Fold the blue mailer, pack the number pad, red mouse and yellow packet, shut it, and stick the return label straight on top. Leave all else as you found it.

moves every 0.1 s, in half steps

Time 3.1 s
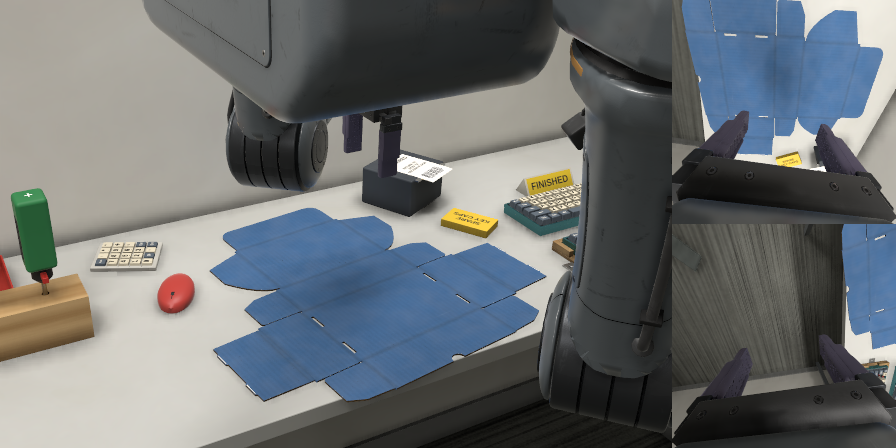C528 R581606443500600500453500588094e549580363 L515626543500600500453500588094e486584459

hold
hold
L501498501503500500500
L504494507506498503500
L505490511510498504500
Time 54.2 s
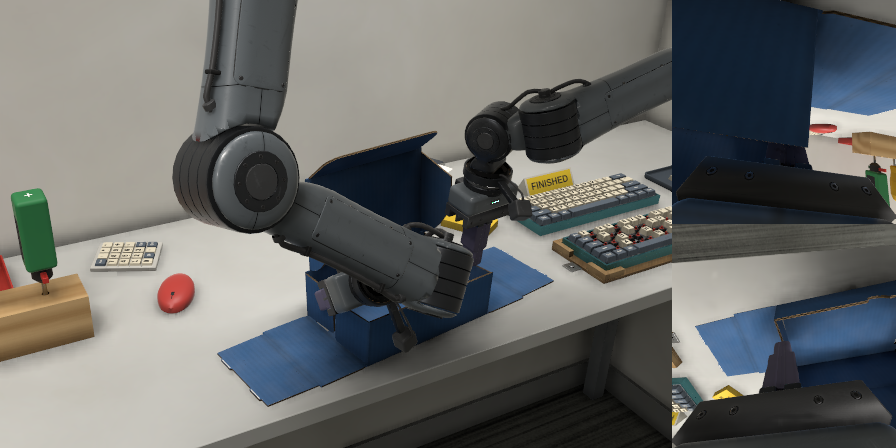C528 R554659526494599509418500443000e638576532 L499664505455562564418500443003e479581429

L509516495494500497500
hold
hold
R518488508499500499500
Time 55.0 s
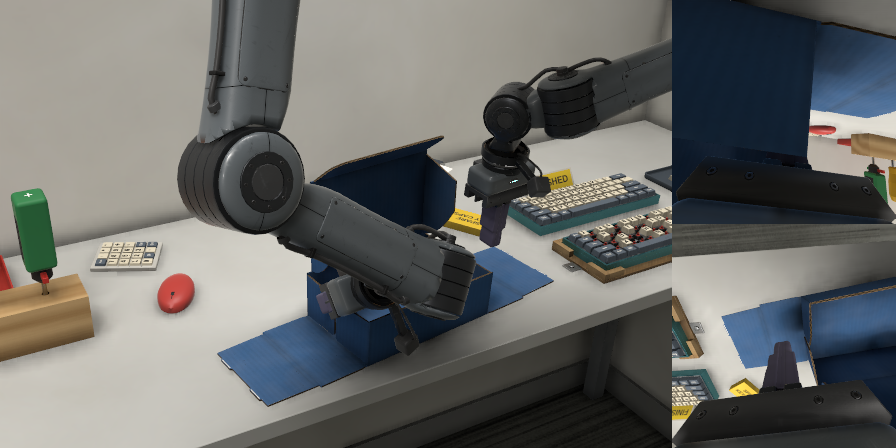C528 R564655535496600505418500443000e648568530 L499665505455562564418500443002e480581429

R564508561493498496500e535458439
R562512562494498497500e512474428
R568522562496498496500e489492422
R568536557496498496500e477506444
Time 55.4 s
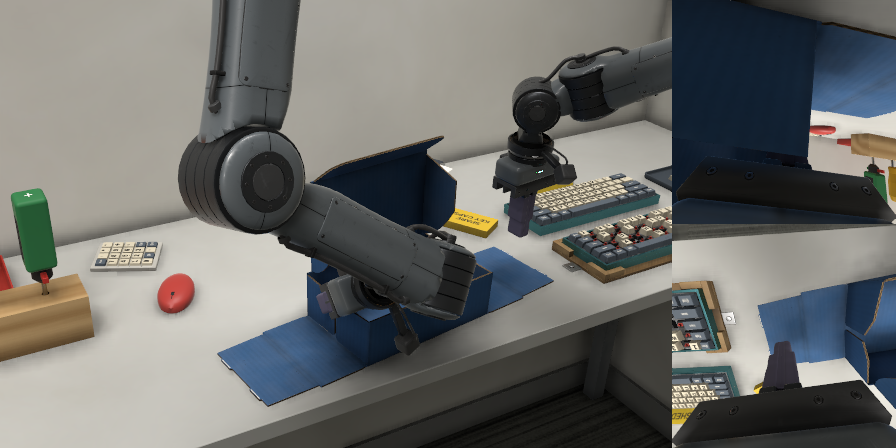C528 R578659549499600501418500442000e651562514 L499665505455562564418500443002e480581429

R560552551e481514485
R543562539e487516515
R524566522e489518527
R511556509e488518525
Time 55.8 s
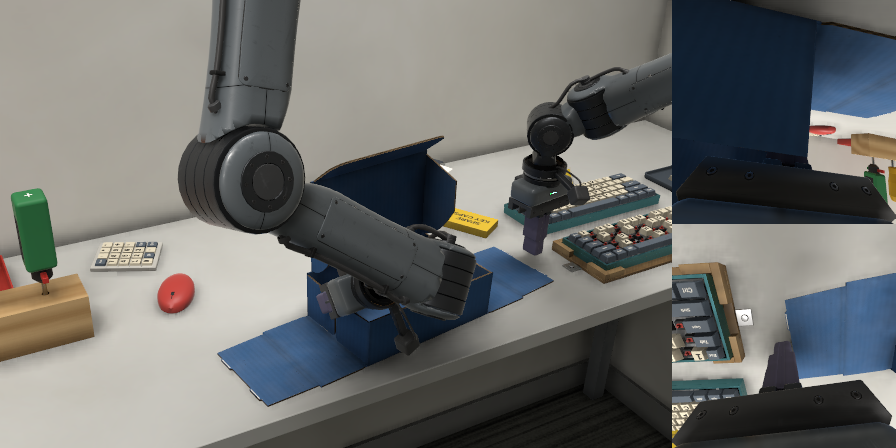C528 R586673556500600500419500442000e648565515 L499665505455562564418500443002e480581429

R504542502e488514517
R500524497e491510508
R493508493e496506504
R493500493
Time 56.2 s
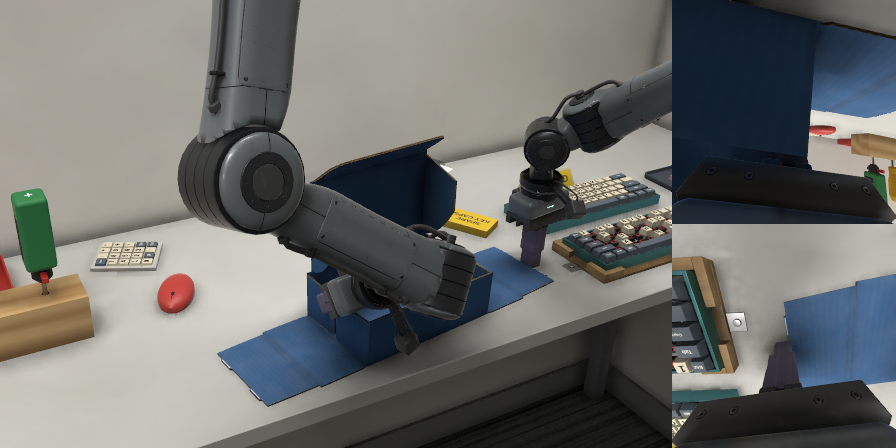C528 R585677555500600500419500442000e646568517 L499665505455562564418500443002e480581429

R496496496
R499490496
R497486494
R496480496
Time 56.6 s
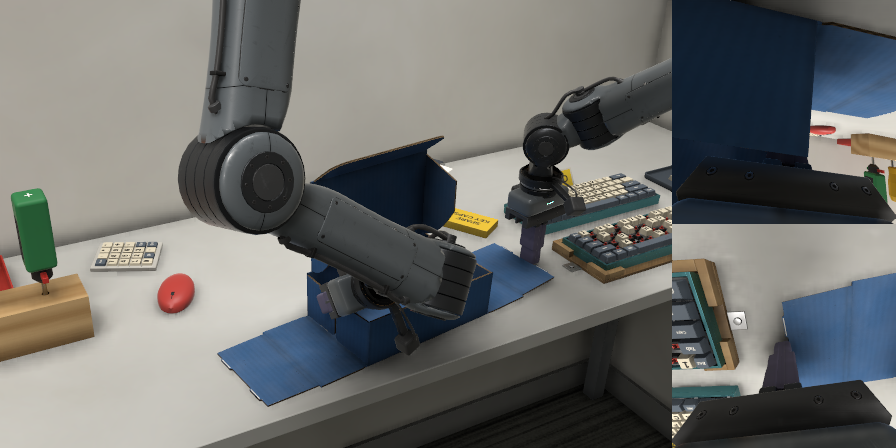C528 R585675555500600501419501442000e646567517 L499665505455562564418500442002e480581429

R494474494
R490466490499500501500
R486460488497500503500
R479460484497500511500
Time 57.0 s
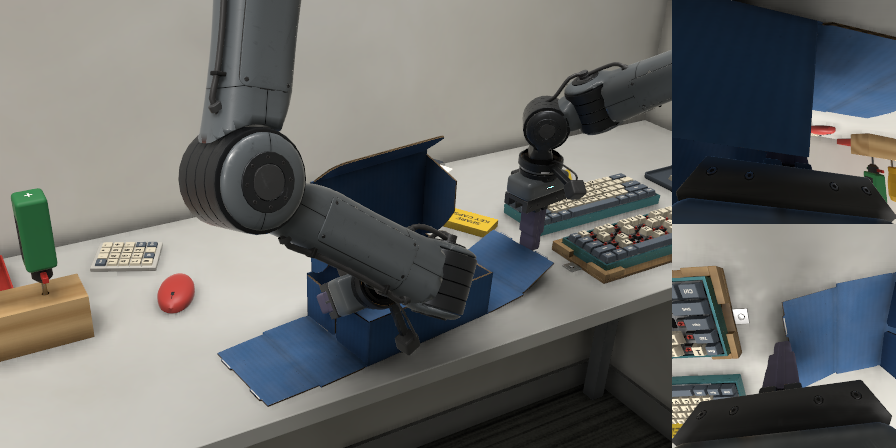C528 R583667554499600500419499442000e647565514 L499665505455562564418500442002e480581429

R475460480498500524500
R469464474498498532500
R463472469498496535500
R458482468498496535500
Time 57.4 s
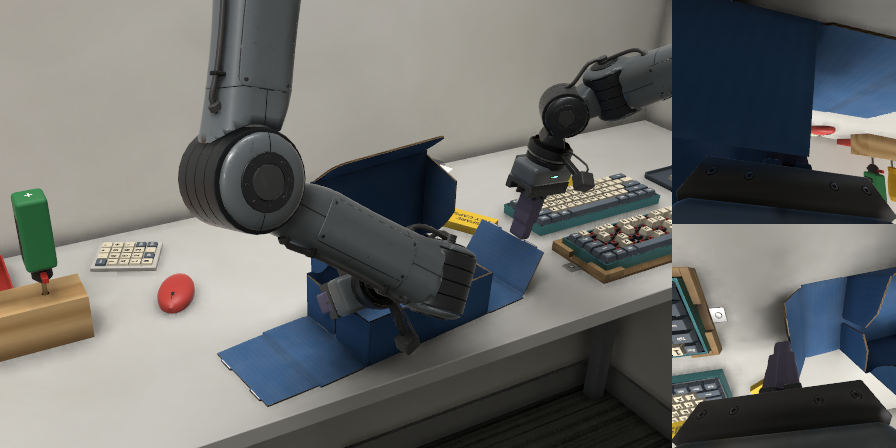C528 R577660549477597499422480441000e650560507 L499665505455563564418500442002e480581429

R457492466496498531500
R461502468497496525500
R469506474495496521500
R492510488495498515540
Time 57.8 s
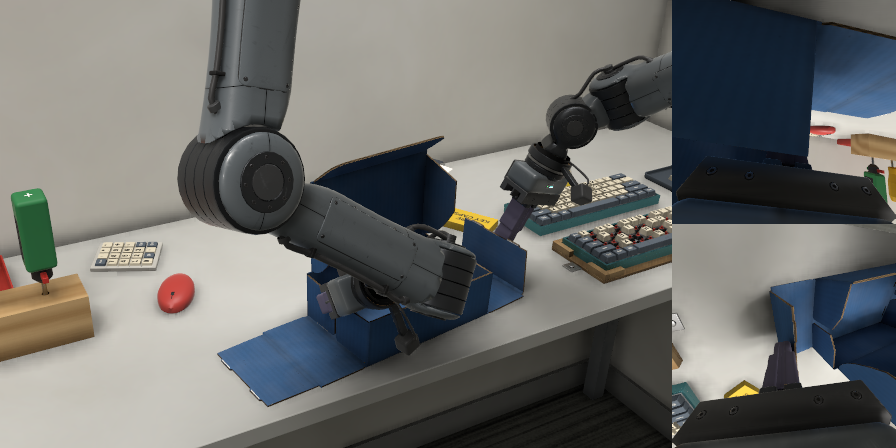C528 R569660544459591496428465440000e651559505 L499665505455563564418500442002e480581429

R517514509496498507540
R533526521496498498540
R533538523496500496540
R521542513496500498537
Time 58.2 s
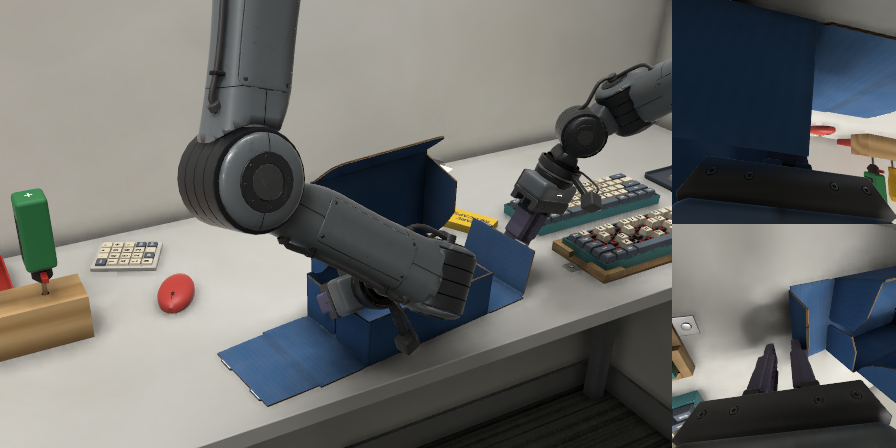C528 R575667548459591493429463440029e651560510 L499665505455563564418500442002e480581429

R507540502
R497528494
R492510491
R489492488504500502500
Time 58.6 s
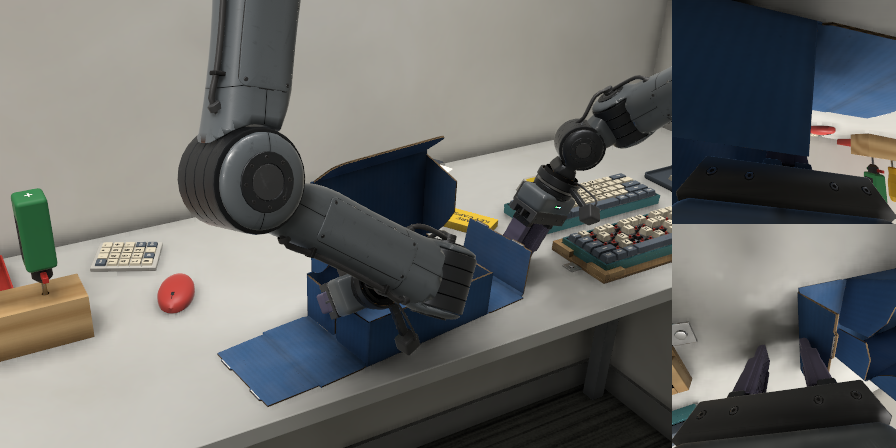C528 R575671548459591493429463440044e649563511 L499665505455563564418500442002e480581429

R483476485506500503500
R478466480507500504500
R469460477508500506500
R464462471508500506500
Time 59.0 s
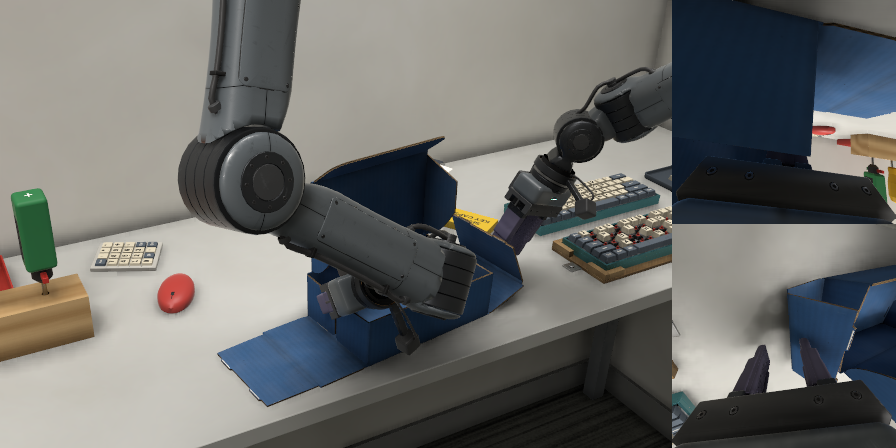C528 R570664544456590498430464438044e650559506 L499665505455563564418500442002e480581429

R458468468508500506500
R454476464510500507500
R453482462510500507500
R451488461508500506500
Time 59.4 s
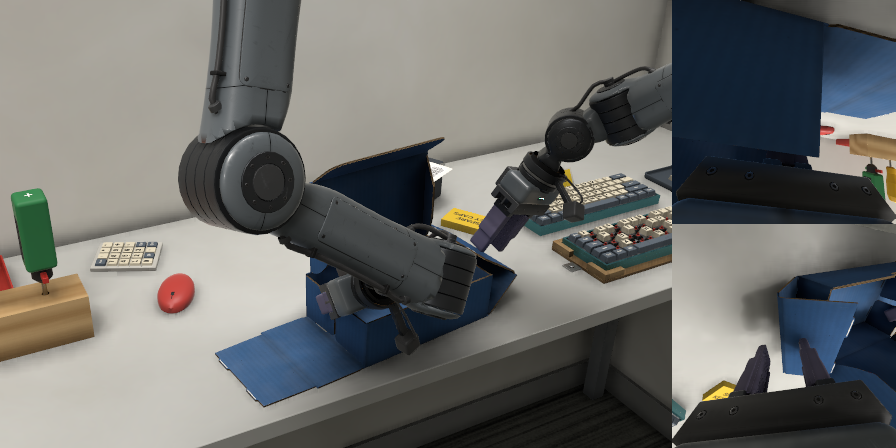C528 R561659537452588504432466436042e648556498 L499665504454563563419500441002e480581429

R442496459507500507500
R446502461501498510500
R465502467493494515500
R486500477491494514500
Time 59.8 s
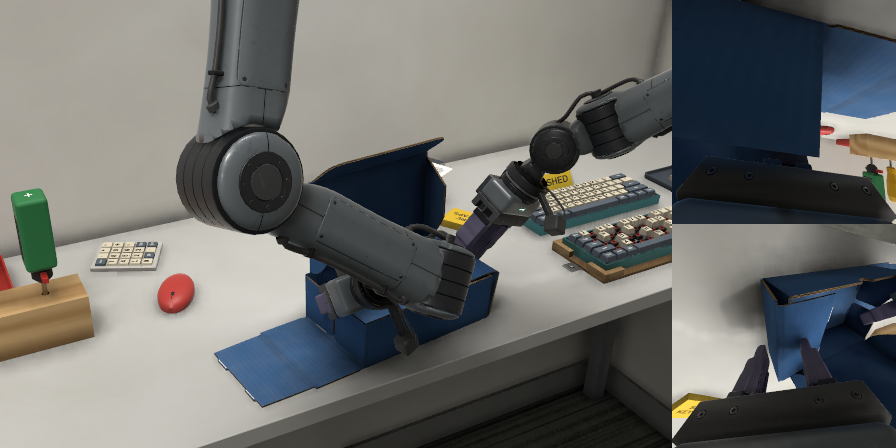C528 R552659530445583502436460434044e645558494 L499665504455563563418500442002e480581429

R497500489496496507500
L507510502
hold
R501500499499500499500
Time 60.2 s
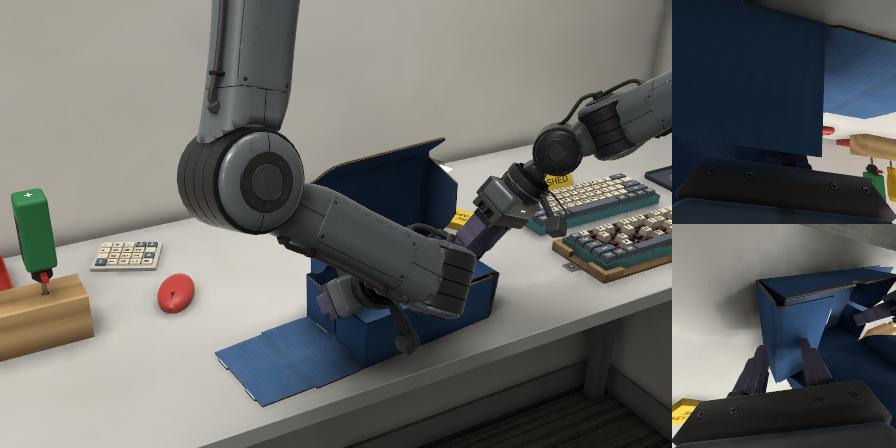C528 R551658529442582500439456434044e645558495 L499665504455563563418500442002e480581429

hold
hold
R503502500
R500502494503502500500
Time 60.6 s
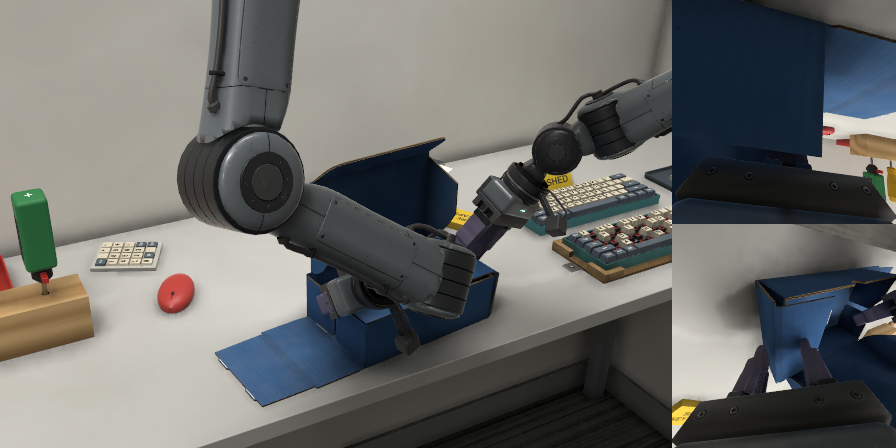C528 R551658529443582499438456434044e645558495 L499665504455563563418500442002e480581429

R495500483507504502500
R492504480516508496500
R493510493524514485500
R493516501530518479500
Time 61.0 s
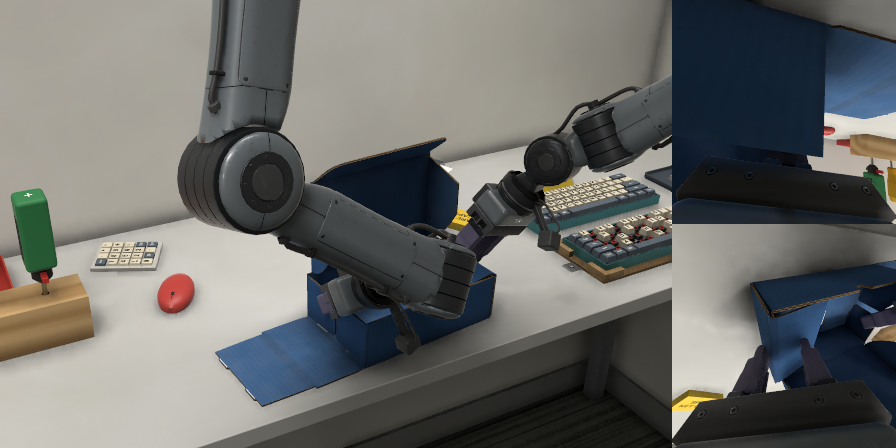C528 R549660526448584515431469434045e640556486 L499665504455563563418500442002e480581429

R494520508530518479500
R495526513527518479500
R494532514520516478497
R491534514515512481500
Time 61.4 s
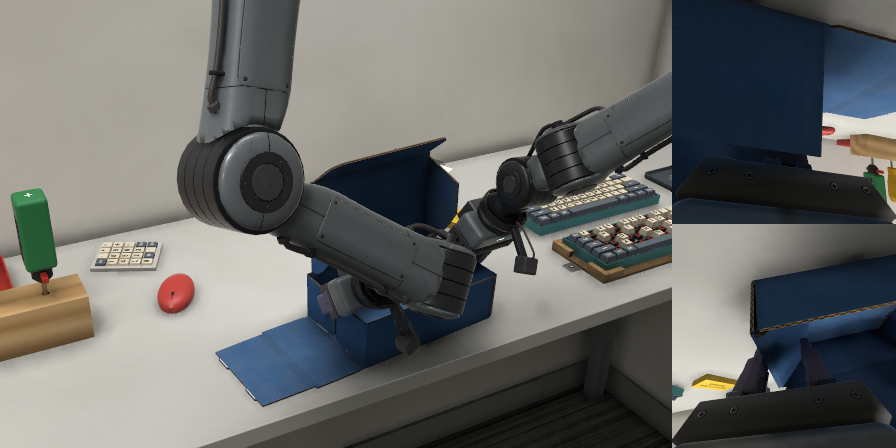C528 R547666528464586536420492440045e626557476 L499665504455563563418500442002e480581429

R495536515512510483496
R501528513507508487500
R503514509
R504506504501502499460
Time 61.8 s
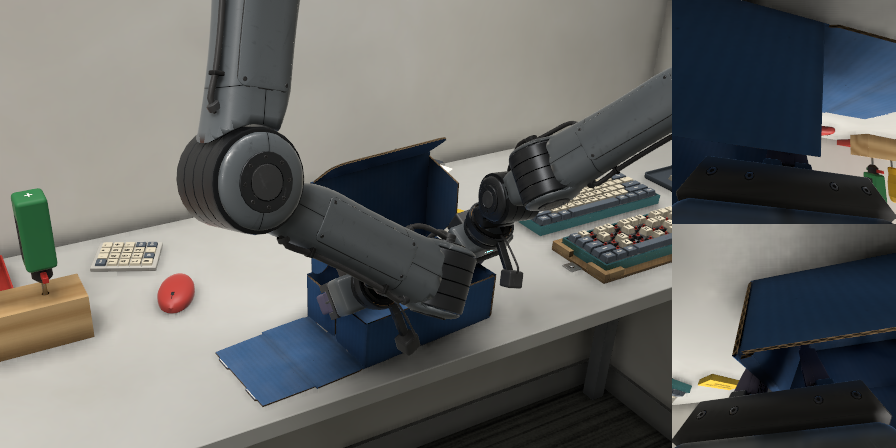C528 R547670531472587541417500444035e618560475 L499665504455563563418500442002e480581429

R510504507501500499500
R507504504502500496500
R511504506504500493500
R515506510507500487500
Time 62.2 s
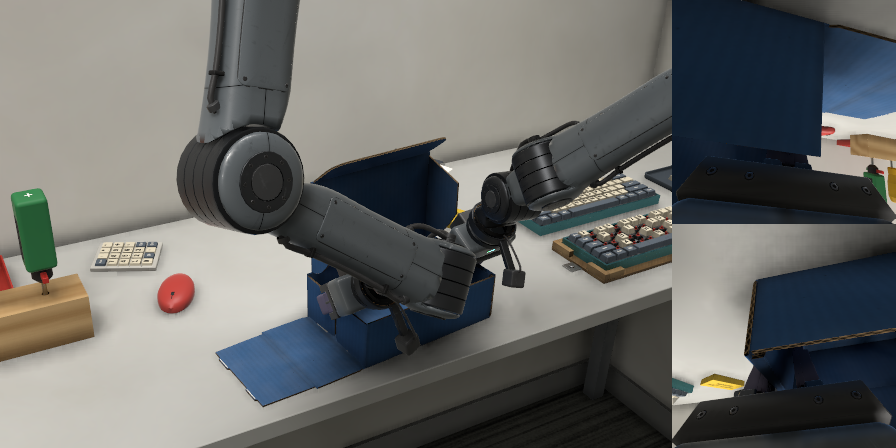C528 R548670531472587541417500444027e618560475 L499665504455563563418500442002e480581429

R520508512512500483500
R522510515512500480500
R525510515515500478500
R525512515513502479500
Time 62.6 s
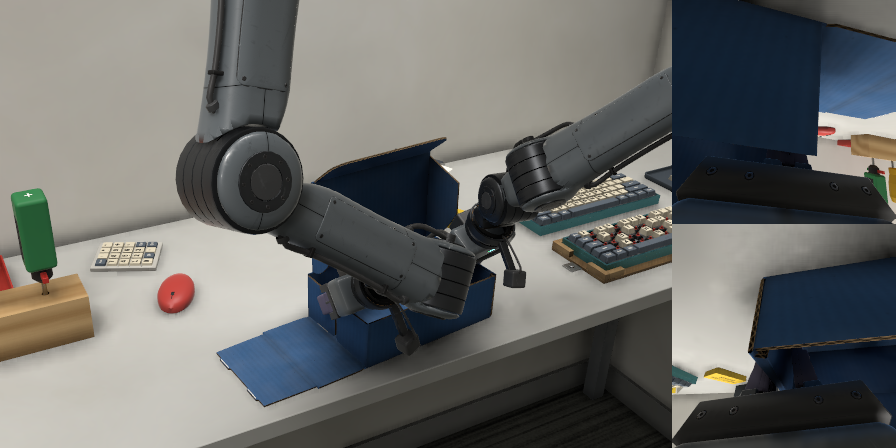C528 R549670532477586546418509443021e617560475 L500665504456563563418500443002e480581429

R520512512510502482500
hold
hold
R507520504502500496495
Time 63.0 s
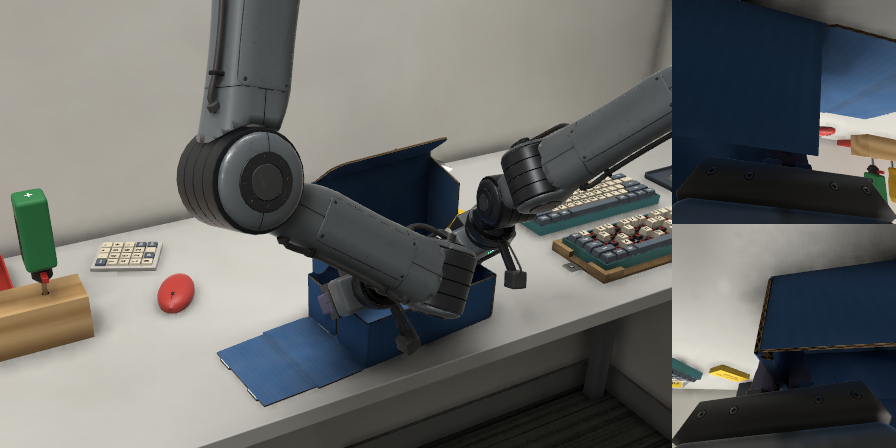C528 R550670533480586547418511444016e615561474 L500665504456563563418500443002e480581429

R507530504499502501500
R506534503497502503500
R506532503499500501500
R506524503
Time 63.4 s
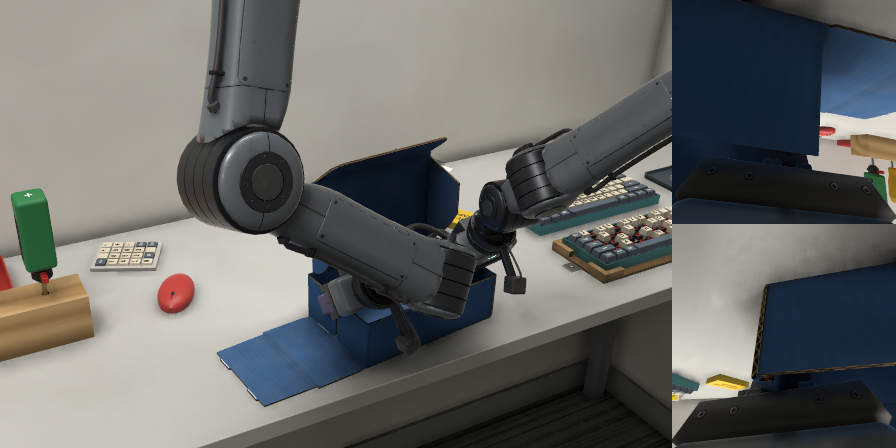C528 R550674533477587544417506444016e616562476 L500665504456563563418500443002e480580429

R504524504501498499500
R504522504
hold
R503520506506498500505
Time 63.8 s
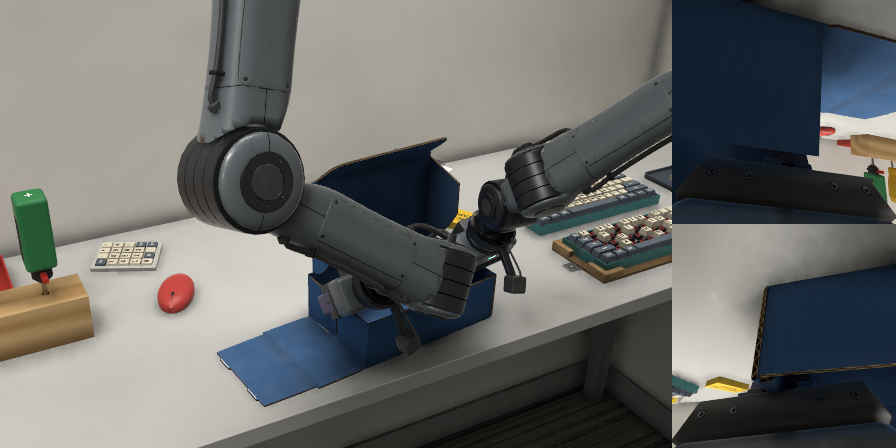C528 R550674532478588543417506444016e615562476 L500665504456563563418500443002e480580429

hold
hold
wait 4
R503516503504498504500 L506506503499500499513
R504512502501500507500 L508502506e513498493
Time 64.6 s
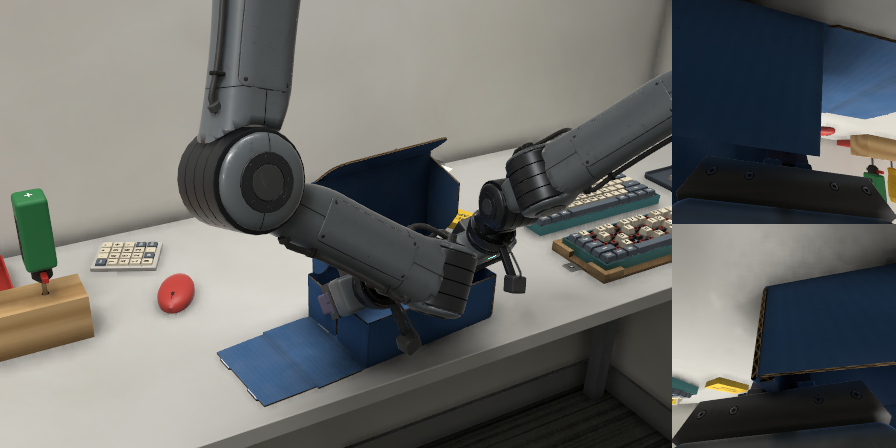C528 R550674532477588542417504445015e616562476 L500665504455563563418500442002e480581429

R504512502 L514500509e519496491
R504512502506498503505 L518500510e519498493
Le513500499
hold
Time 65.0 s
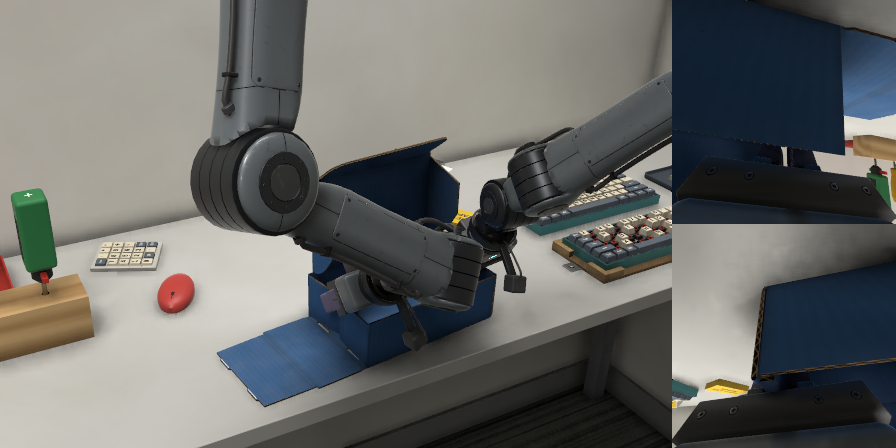C528 R550674532476588541417503445015e616562476 L502665506456564563418500443015e483580427

L501500501
L503494497497500500500
L509464478492502494500e495476457
L510438455485504490494e489452422
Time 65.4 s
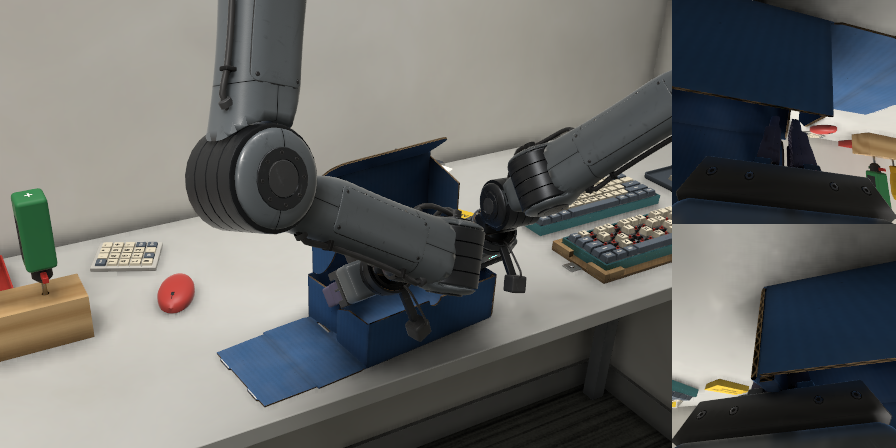C528 R550674532476588541417503445014e616562476 L503659502459568560418500443015e483578423

L479450437475504482500e454444425
L445478436467502477500e412446448
L426502440461500474500e390446472
L433516445458500471500
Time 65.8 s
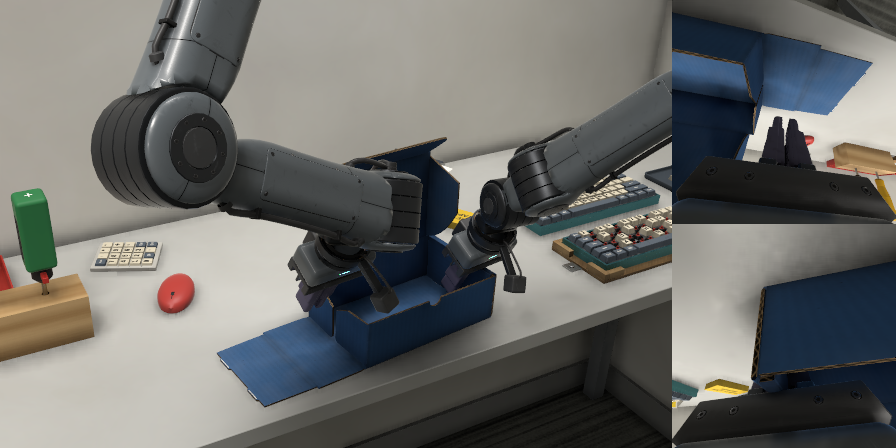C528 R550674532476588541417503445014e616562476 L492655489473588540417501444008e466566411

L442522453462500475497
L447524459469500479500e405452510
L453526462474500481500e415452515
L450530465475500482500
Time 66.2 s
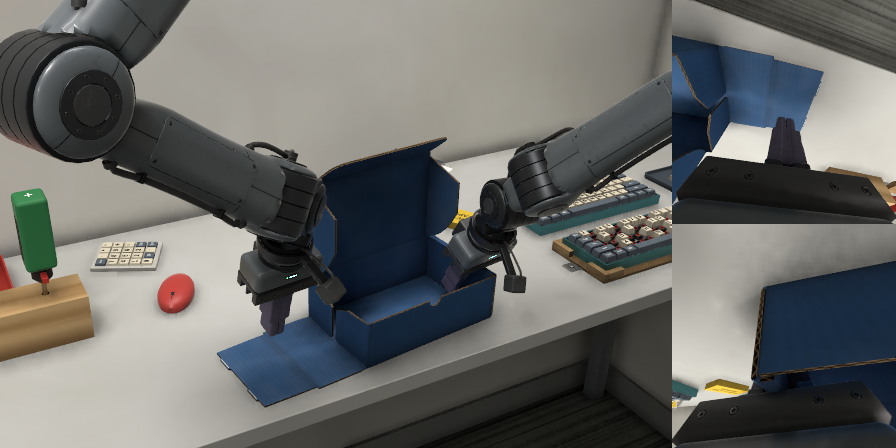C528 R550674532476588541417503445014e616562476 L480660480488597519417500444000e446555412

L451536463475500482500
L451542463476500484500
L458552468478500485500
L472560477483500488500
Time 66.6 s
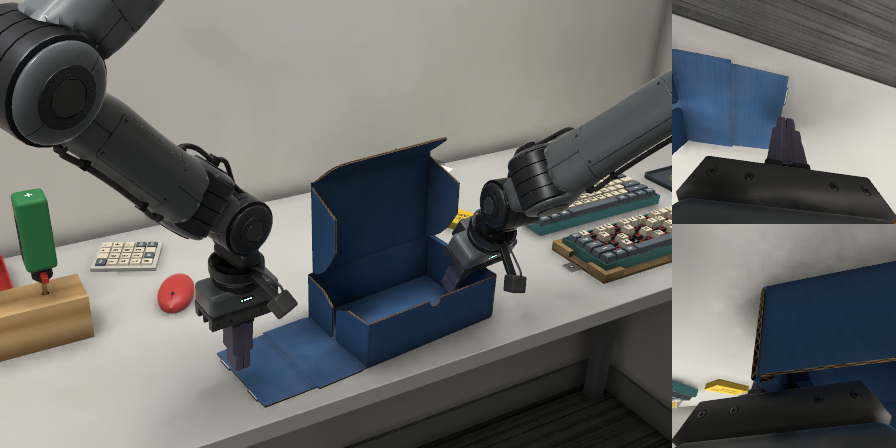C528 R550674532476588541417503445014e616562476 L470670473498600502417500444000e439552415

L489554491492500494500
L501540499
L508520503499500499500
L510504504
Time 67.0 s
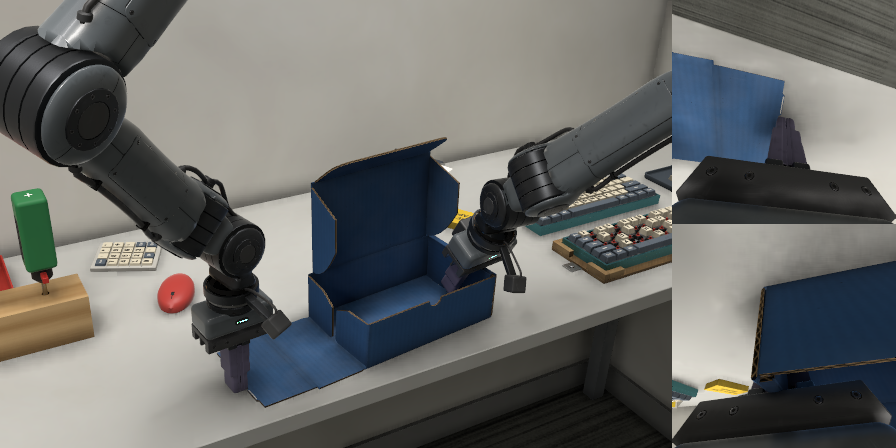C528 R550674532476588541417503445014e616562476 L470677472500600500417500444000e442557417

L508498506
L508494506
L508488506
L510482504
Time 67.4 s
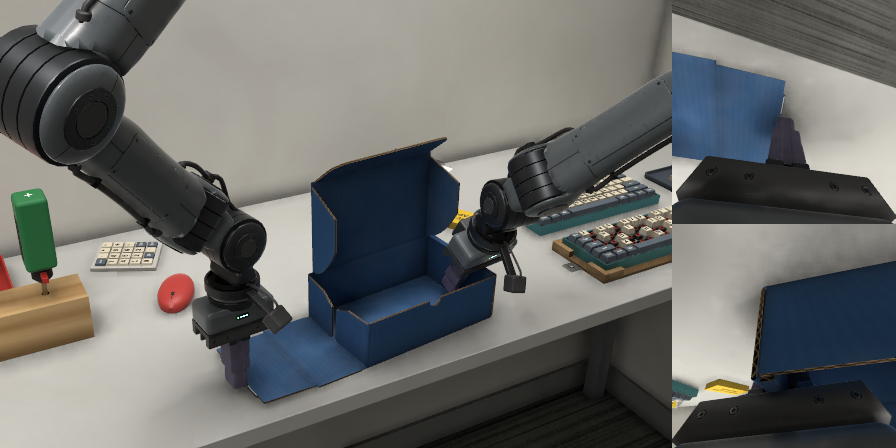C528 R550674532476588541416503445014e616562476 L470675473499600499417499444000e442557417

L513476505
L515470507
L518464510504500496500
L524460513507500493500
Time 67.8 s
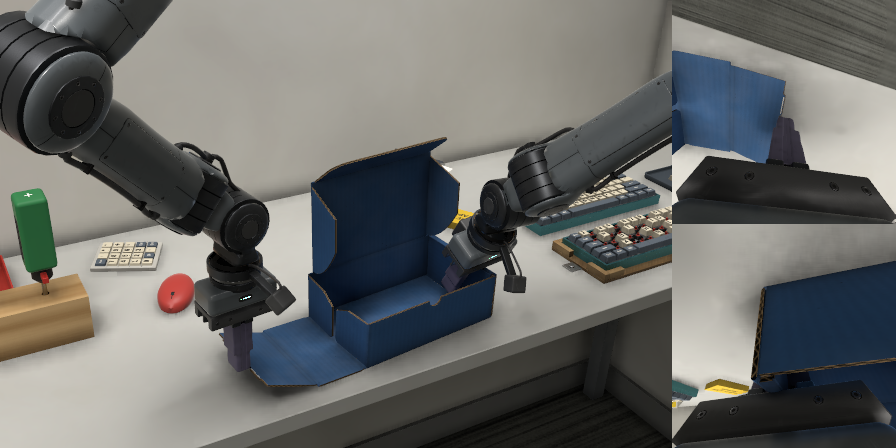C528 R550674532476588541417503445014e616562476 L471668474500600500417500444000e440554416

L529458516519500491500
L535462522529500487500
L540470525531502487500
L545478529531504487500
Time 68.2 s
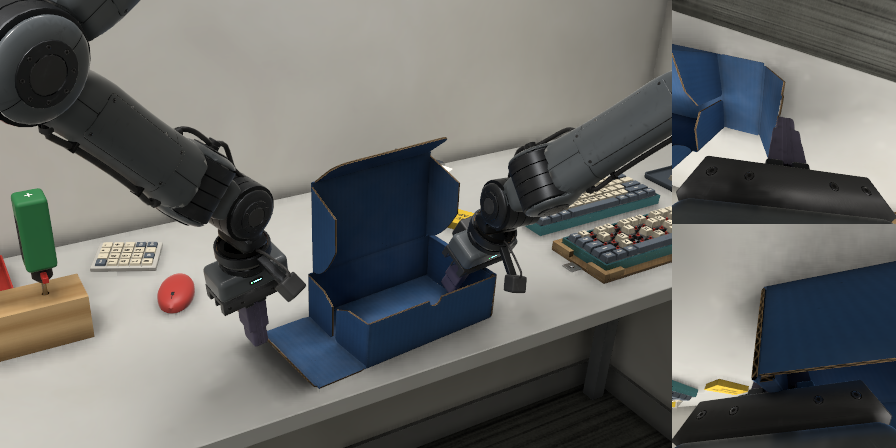C528 R550674532476588541417503445014e617562476 L478661478508598519417517447000e437546412

L547486529529504487500
L546496528526504486500
L538504522522504488500
L524510513517504489540
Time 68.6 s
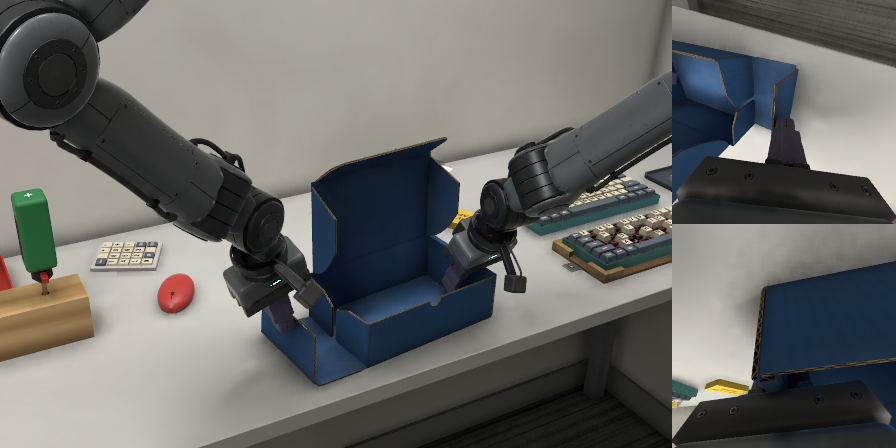C528 R550674532476588541417503445014e616562476 L486660484517592536418534454000e440546410

L497514497507502493540
L475520482499500496540
L467534477496500496540
L474542481496500496539
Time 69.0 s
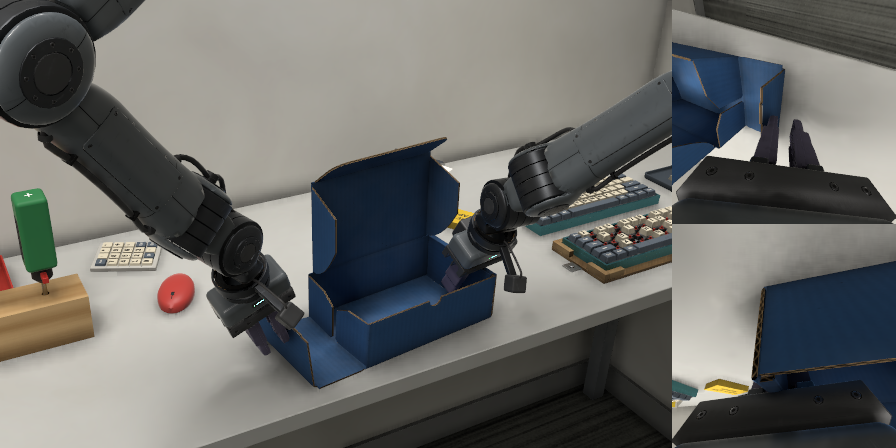C528 R550674532476588541417503445014e616562476 L481666480521591536419537454026e439546411

L489540491
L503534500
L511518506501500501500
L514500509503502503500
